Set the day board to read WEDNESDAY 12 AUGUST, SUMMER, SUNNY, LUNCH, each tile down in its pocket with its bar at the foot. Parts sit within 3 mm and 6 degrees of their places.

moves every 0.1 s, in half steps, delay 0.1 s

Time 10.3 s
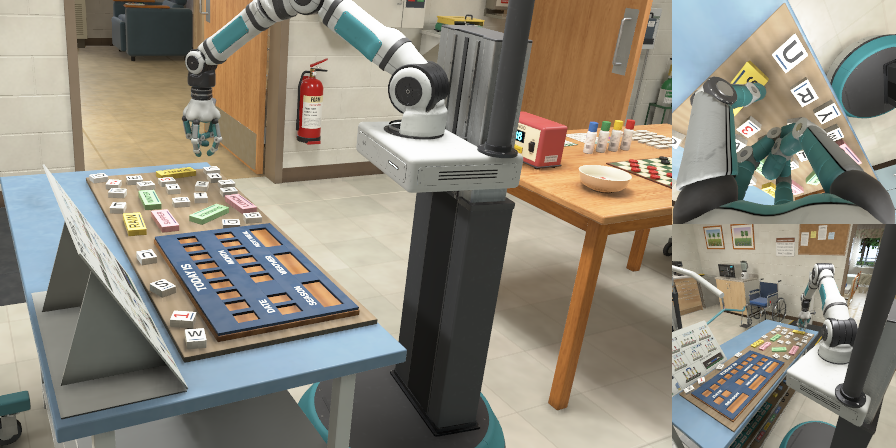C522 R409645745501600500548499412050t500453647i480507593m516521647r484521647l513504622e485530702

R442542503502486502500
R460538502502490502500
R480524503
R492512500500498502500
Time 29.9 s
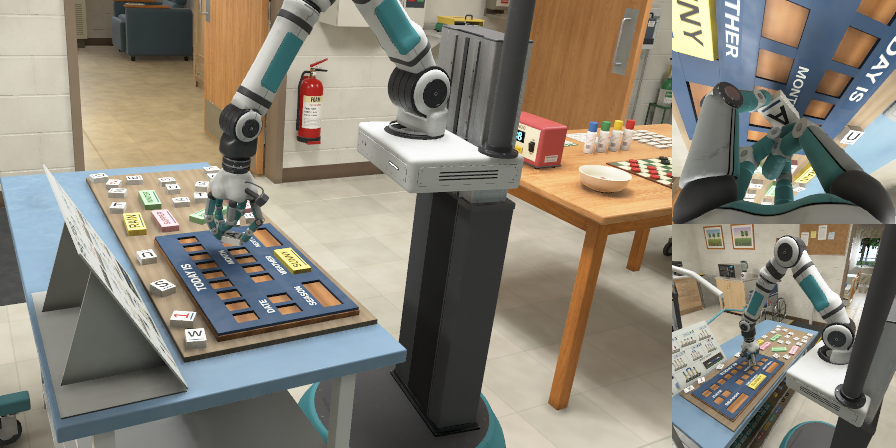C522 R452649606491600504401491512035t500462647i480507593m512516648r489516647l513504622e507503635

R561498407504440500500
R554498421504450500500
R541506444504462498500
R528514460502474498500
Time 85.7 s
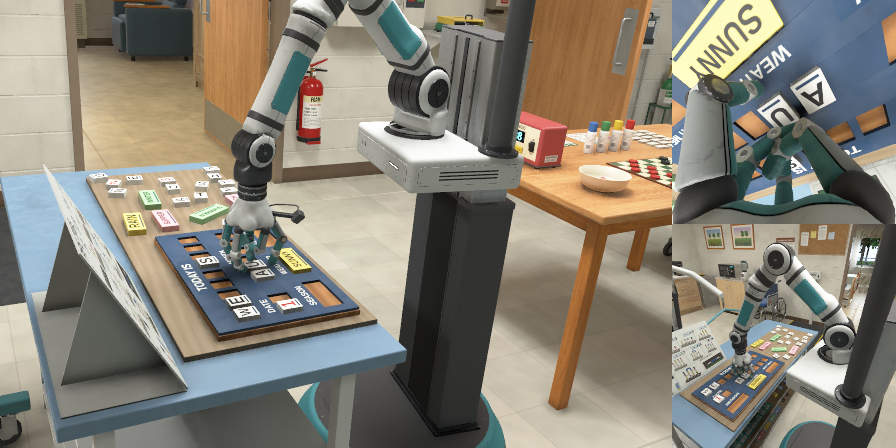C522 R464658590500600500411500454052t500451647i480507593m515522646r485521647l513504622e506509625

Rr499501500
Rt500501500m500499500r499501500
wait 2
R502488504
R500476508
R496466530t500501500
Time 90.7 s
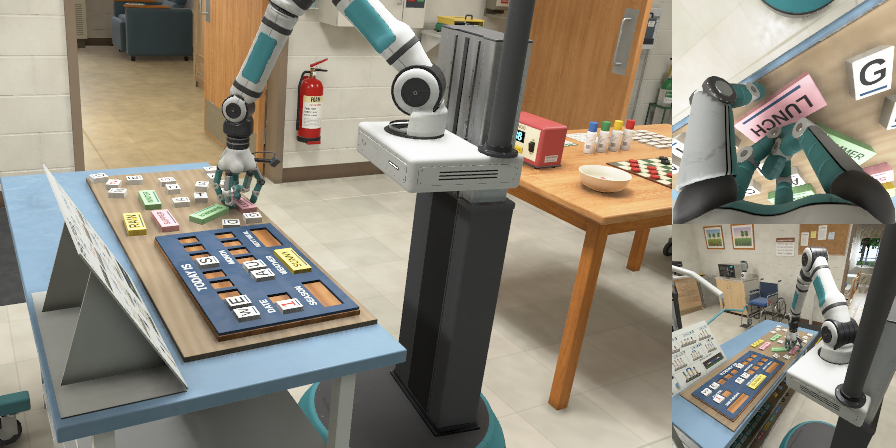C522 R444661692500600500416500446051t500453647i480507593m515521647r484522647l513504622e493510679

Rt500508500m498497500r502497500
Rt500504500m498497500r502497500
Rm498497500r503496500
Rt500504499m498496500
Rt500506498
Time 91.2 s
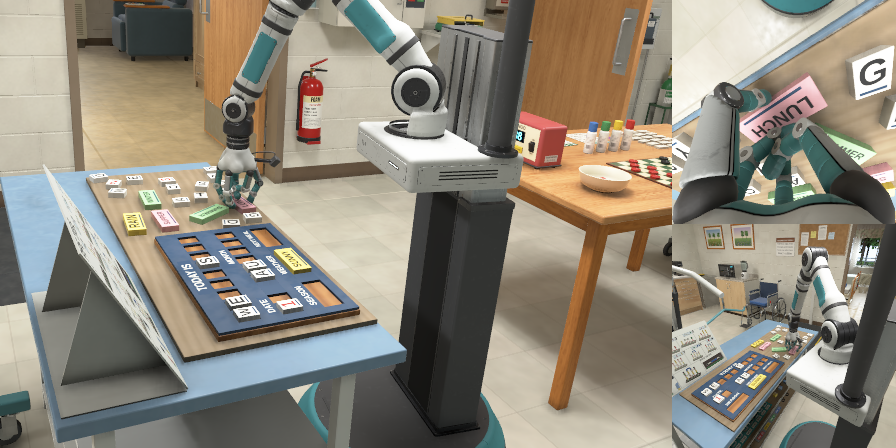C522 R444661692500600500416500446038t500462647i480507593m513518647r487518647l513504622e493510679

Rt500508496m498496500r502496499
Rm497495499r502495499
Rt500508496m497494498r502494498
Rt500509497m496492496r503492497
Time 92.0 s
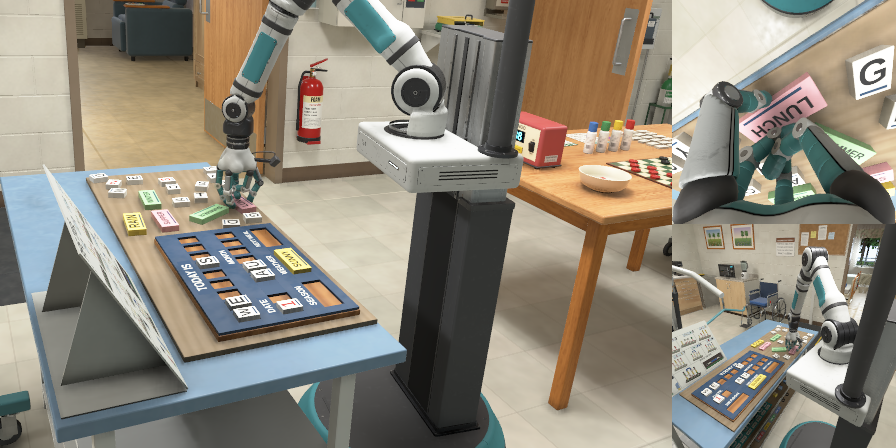C522 R444661692500600500416500446036t500463646i480507593m511517648r488517648l513504622e493510679

R511454475500502502500
R521440449
R535450414498504504500
R544472389498506504500
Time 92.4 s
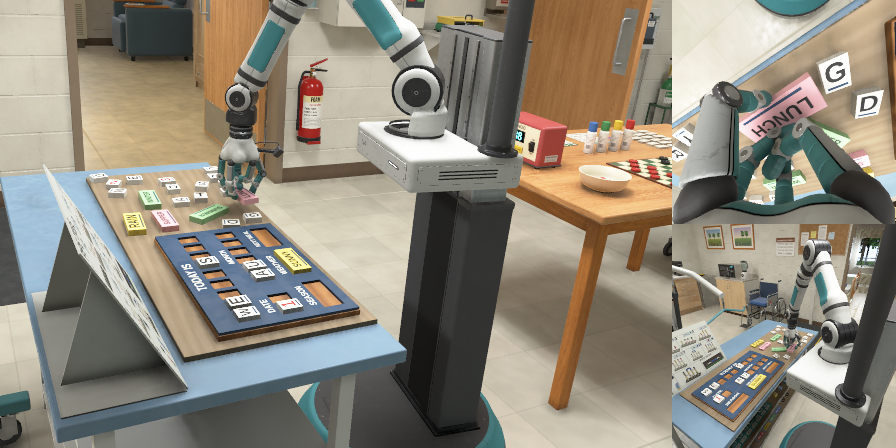C522 R448651681498600500415499447036t500463646i480507593m511517648r488517648l513504622e502501673

R549488377498506504500
R549496377498506504500
R548498379498506504500
R546500385498506504500
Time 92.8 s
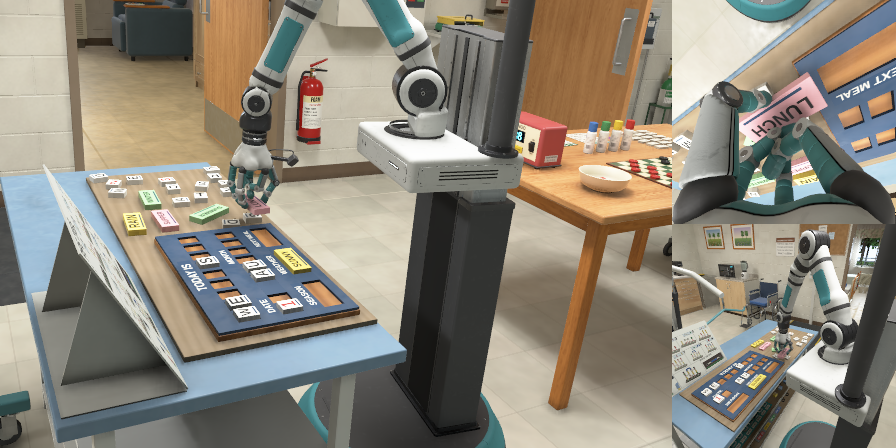C522 R457649658496600500413496451036t500463646i480507593m511517648r488517648l513504622e507497663

R541500400498506504500
R534500416
R525506437496504502500
R518514457
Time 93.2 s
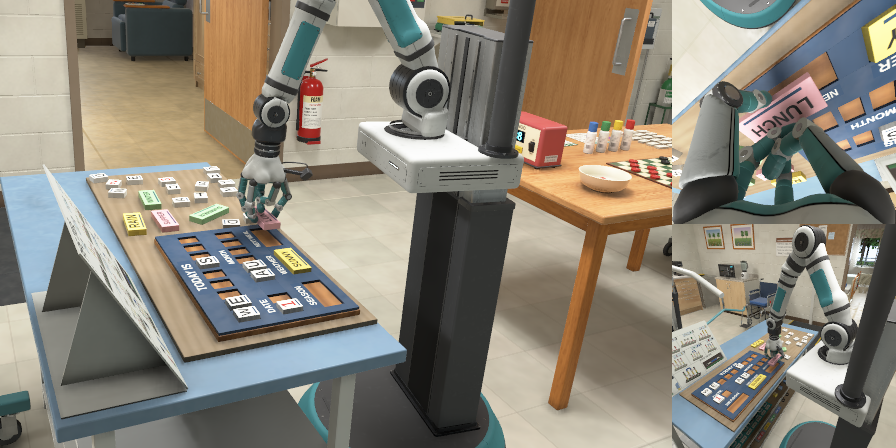C522 R465649638493600500412494454036t500463646i480507593m511517648r488517648l513504622e512495652

R511514477
R506508492
R502504498
hold
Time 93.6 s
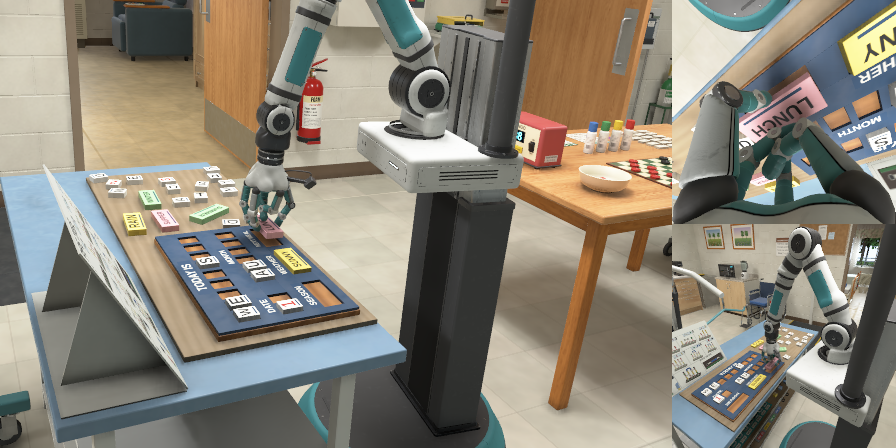C522 R466652633492600499411493455036t500463646i480507593m511517648r488517648l513504622e511497648

hold
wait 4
R500498504
hold
R502498504
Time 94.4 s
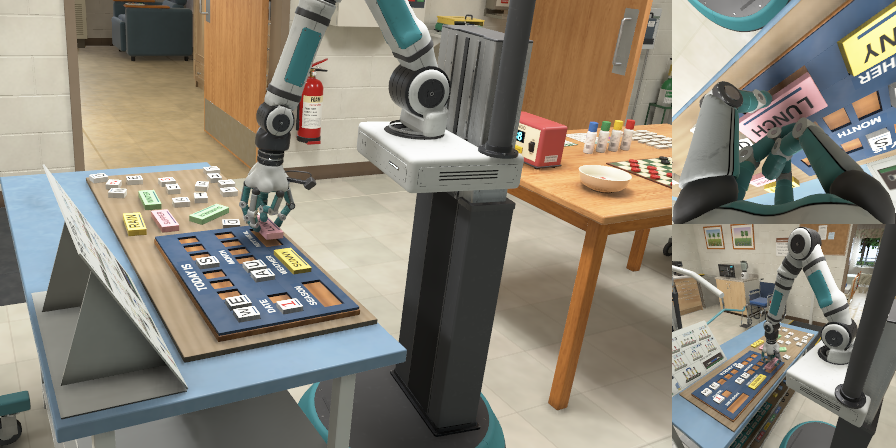C522 R466652633492600499411493455036t500463646i480507593m511517648r488517648l513504622e510497648

hold
hold
R502510504500500504500
R502520502500500508500
R504520502
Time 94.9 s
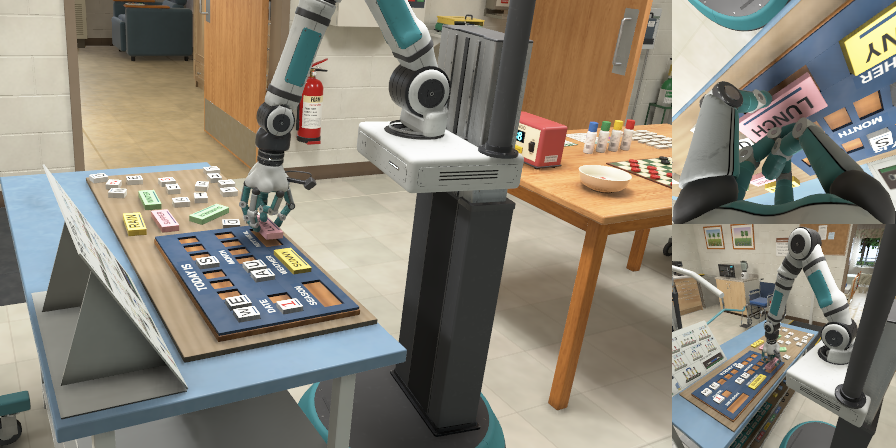C522 R466653633491600499411492455036t500463646i480507593m511517648r488517648l513504622e510497648

R504512502
R504506502
R504502500
R504502502502500496500
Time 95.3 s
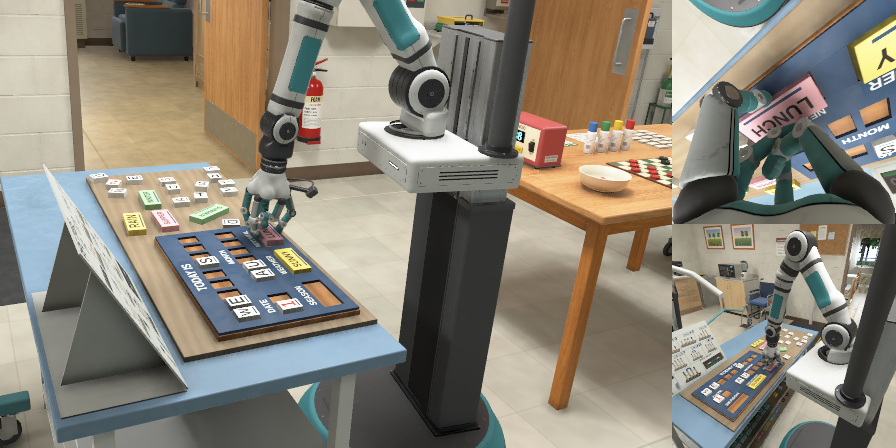C522 R467657633489599499411490455036t500463646i480507593m511517648r488517648l513504622e507499647

R500502502501500490500
R498502502501500488500
R500502502500500492500
R500500502500500496500
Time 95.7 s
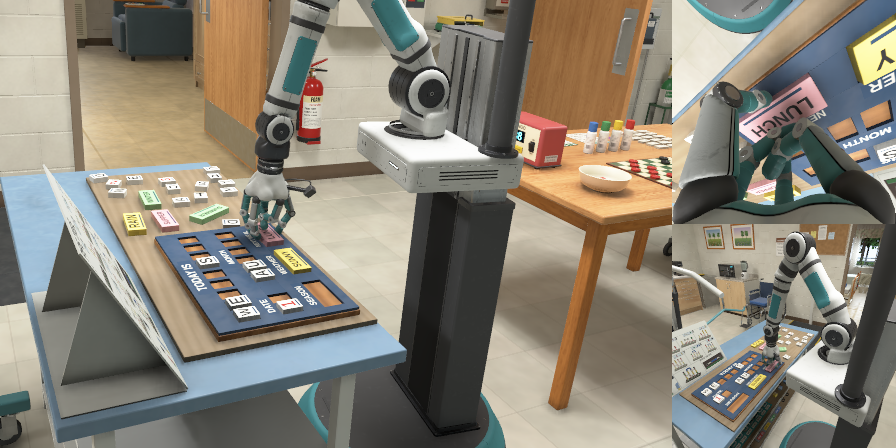C522 R467658633495600500411496455036t500464646i480507593m511517648r488517648l513504622e505500646

hold
Rt500500502m500496498r501497498
hold
Rt500501502m500495498r501496498
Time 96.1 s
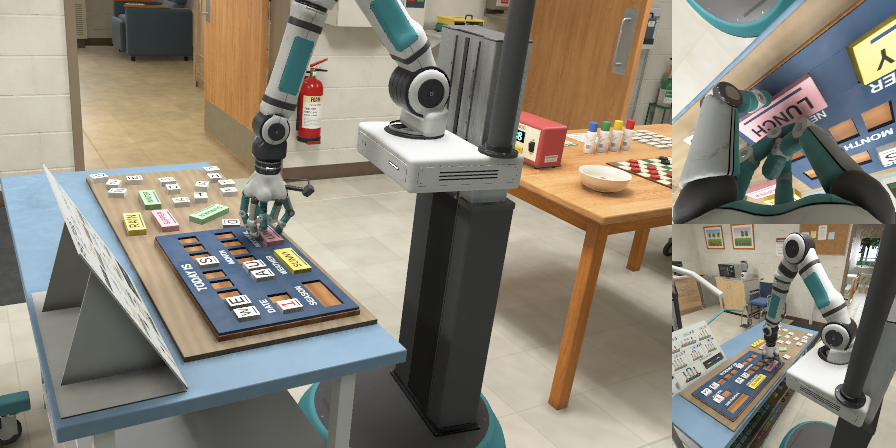C522 R467658633496600500411497454036t500463646i480507593m511517648r488517648l513504622e505501646

Rt500503500m500493497r502494497
Rt500489500m504501499r497502499
Rt500491499m504502500r497503500
hold
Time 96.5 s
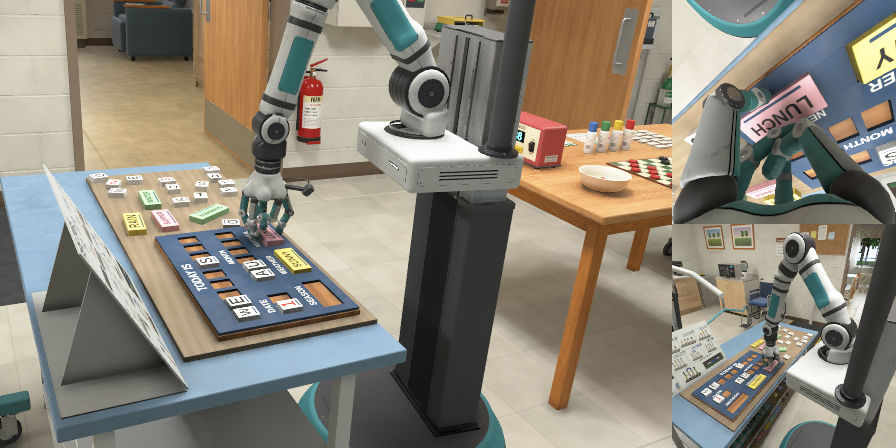C522 R467657633497600500411497455040t500458648i480507593m513517647r487517647l513504622e505501646

Rt500492498m503505501r498504501
Rt500491498m501506500r499502500
Rt500494499m499504500r500501500
Rt500501501m499500500
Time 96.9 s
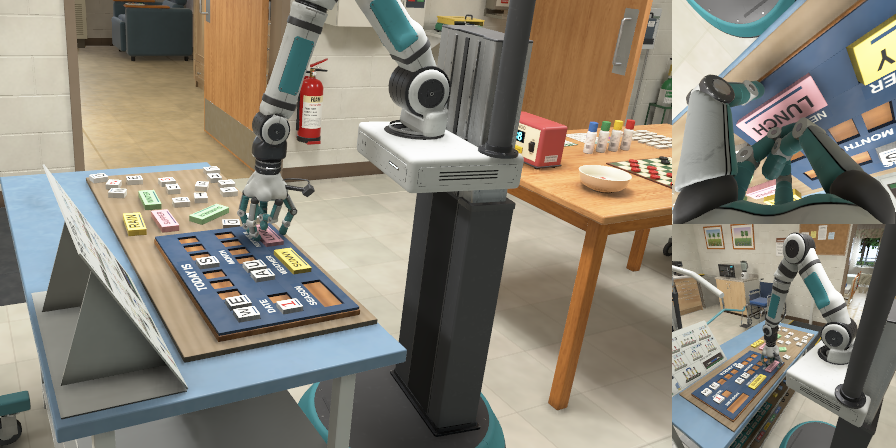C522 R467658633497600500411497455054t500448646i480507593m516522647r485521647l513504622e505501646

Rt500505501
Rt500505501m500498499r499501499
Rm500499499
Rt500503500
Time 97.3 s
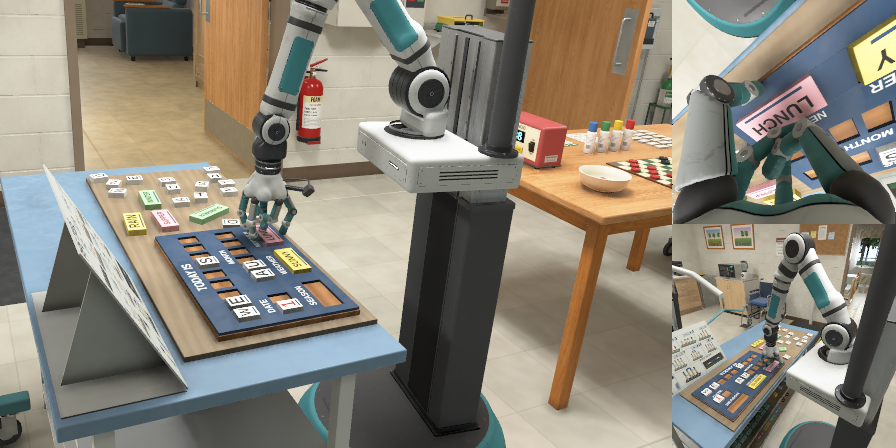C522 R467658633496600500411497455051t500451647i480507593m515521647r485521647l513504622e505501646

Rt500505499
Rt500508498
Rt500503499
R502488504t500498500
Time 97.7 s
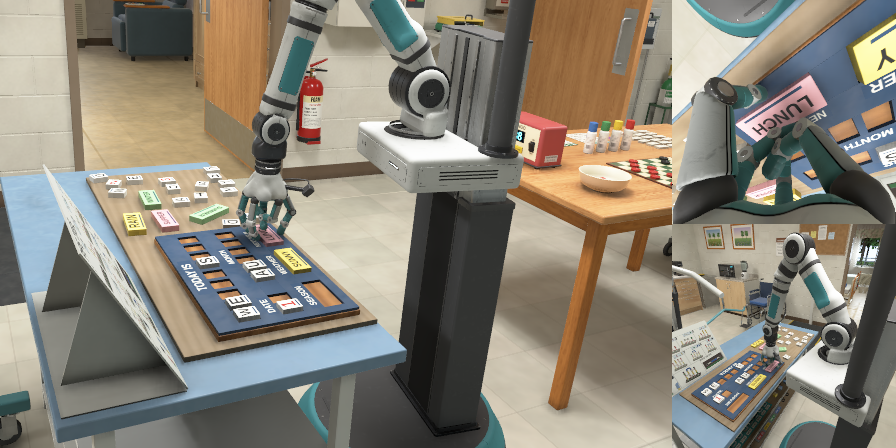C522 R467658633496600500411497455048t500457646i480507593m515521647r484522646l513504622e505501646

R500476508t500496501
R492468529
R481468553
R469478586500500498500
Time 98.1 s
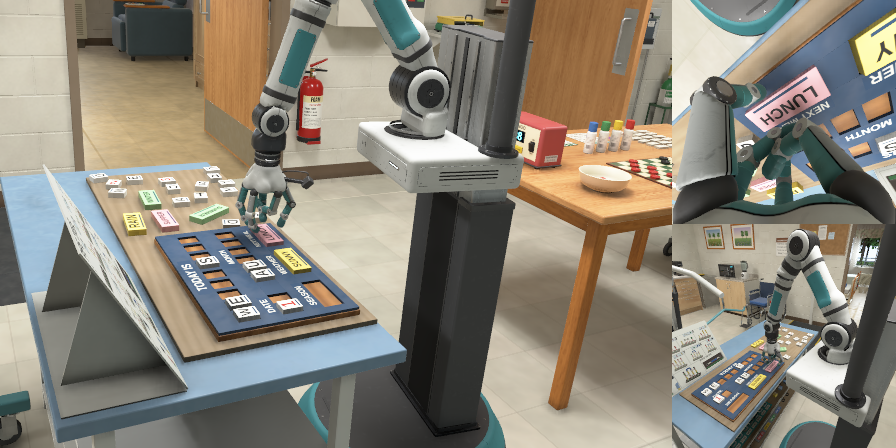C522 R465653637496600500411497454050t500454646i480507593m515521647r484522646l513504622e508498649

R460492610t500499500
R455500623
R453500625
R453498627
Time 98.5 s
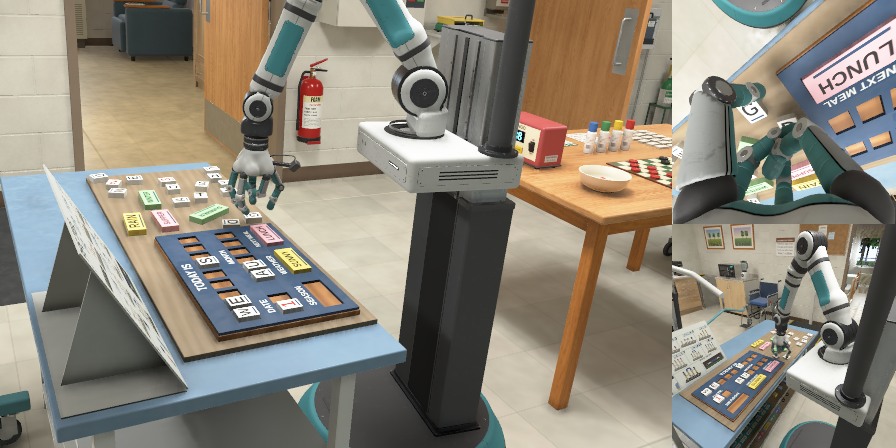C522 R457651660497600500411498454050t500453646i480507593m515521647r484522646l513504622e506498660

R455498627502498498500
R455500627
R453500625
R453500625
